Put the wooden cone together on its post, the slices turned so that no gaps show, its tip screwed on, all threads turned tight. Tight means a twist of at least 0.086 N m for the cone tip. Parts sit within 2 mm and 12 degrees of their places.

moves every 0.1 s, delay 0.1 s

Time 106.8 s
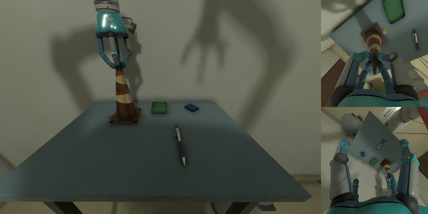C528 R536453304500600499401500513126t500427623i572500623m500572623r428500623e592413261 L468512340501600500599499513012t500512623i513500622m500487622r488500622e409444299

L497498501501558500500e498505501
L498498501500558500500
L498498501500558500500t500489494m499511493
L498498501501558500500
L498498501501558500500
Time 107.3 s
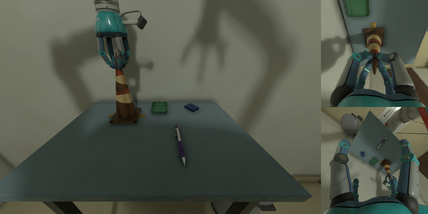C528 R536453304500600499401500513126t500427623i572500623m500572623r428500623e592413261 L468512340501600499557499418012t500513623i513500622m500487622r488500622e408448300

L498498501501558500500e499504501
L498498501501558500500m499511494
L498498501501556500500
L498498501500545500500
L499498501500533500500i484501490m499512494r512501493
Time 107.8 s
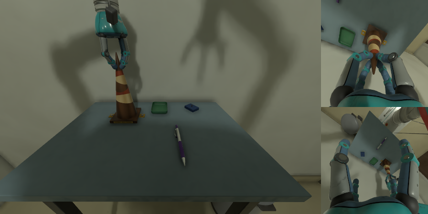C528 R536453304500600499401500513126t500427623i572500623m500572623r428500623e592413261 L468512340500600500457500410012t500512622i514500623m500487622r489500621e407451300

L499498501501518500500
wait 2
Lt500493496i488501494m499509496r509501495
Lt500497499i496500499m500503499r503500499
Lt500501500i501500500m500499500r499500500
Lt500502500i502500500m500498500r498500500
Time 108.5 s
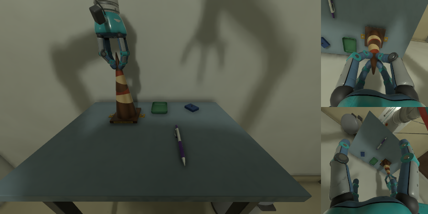C528 R536453304500600499401500513126t500427623i572500623m500572623r428500623e592413261 L468512340500600500437500422013t500513623i515500623m500486622r488500622e407453300

Lt500503500i503500500m500497500r497500500
L500499499500498500500t500504500i503500499m500496500r495500500
L500499499500488500500t500506500i504500499m500496500r494500501e501495499
L500499499500475500500m500496501r494500501
L500498499500460500500i502500500m500497501r495500501
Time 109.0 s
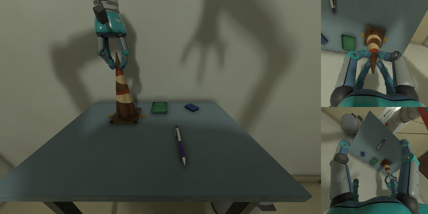C528 R536453304500600499401500513126t500427623i572500623m500572623r428500623e593413261 L468512341500600500448500415024t500519623i520500622m500482622r483500622e407451300

L500498499499448500500
L500499499499443500500
L500499499500443500500m500499500
L500498498500442500500e502490498
L500498498500442500500
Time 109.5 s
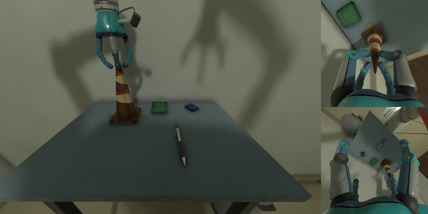C528 R536453304500600499401500513126t500427623i572500623m500572623r428500623e592413261 L468512341500600500542500409028t500521623i521500623m500480623r479500623e408449300

L500498499500442501500
L500499499499442500500
L500499499500442500500
L500499499500442500500
L501498499500442500500e504491498
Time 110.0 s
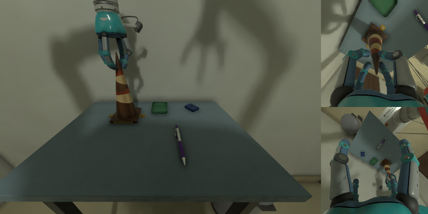C528 R536453304500600499401500513126t500427623i572500623m500572623r428500623e592413261 L467512340500600500600500496028t500521623i521500623m500479623r479500623e409445299

L500498499500443500500
L500498499500443500500
L500499499499442500500
L500499499499442501500e506490498
L500498499500442501500
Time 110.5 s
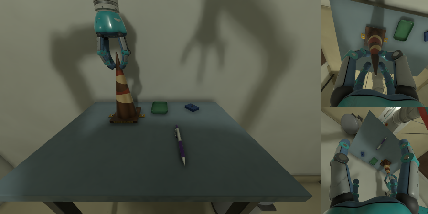C528 R536453304500600499401500513126t500427623i572500623m500572623r428500623e593413261 L468512340501600500550500586028t500521623i521500623m500479623r479500623e410441298

L500498499500442500500
L500499499500443500500
L500498499499443500500e507489497
L501498499499442500500
L500498499500442501500
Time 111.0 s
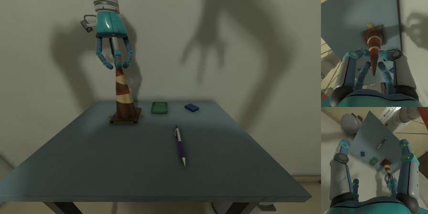C528 R536453304500600499401500513126t500427623i572500623m500572623r428500623e593413261 L468512340501600500447501585028t500521623i521500623m500479623r479500623e413436297

L500499499500442501500
L500499499500442500500
L500498499500444500500
L500498499499454500500
L500499499499467500500
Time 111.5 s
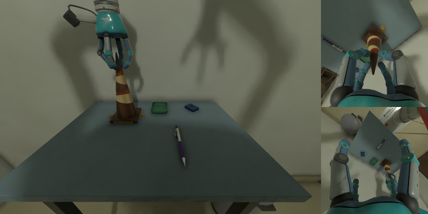C528 R536453304500600499401500513126t500427623i572500623m500572623r428500623e593413261 L468512340500600500400500495028t500521623i521500623m500479623r479500623e418430295

L500499500500483500500
hold
L500498499500499500500
hold
hold
